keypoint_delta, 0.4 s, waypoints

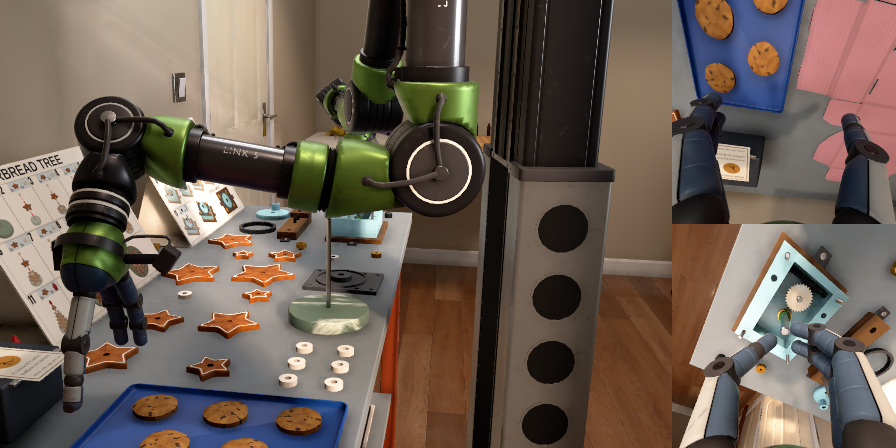R 61 330 1676, 0 100 0, -86 0 -51, 14, tips 0 -16 145, 12 15 146, -12 15 146. L -242 319 656, 0 100 0, -8 0 -100, 126, tips 0 75 145, 12 -74 147, -12 -74 147. Base. Camera 1302, 0 25 97, 100 -1 0

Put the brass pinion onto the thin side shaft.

R500490500497500497505500501t500500500i500500500m500499500 L500500500m500500500 B500500500
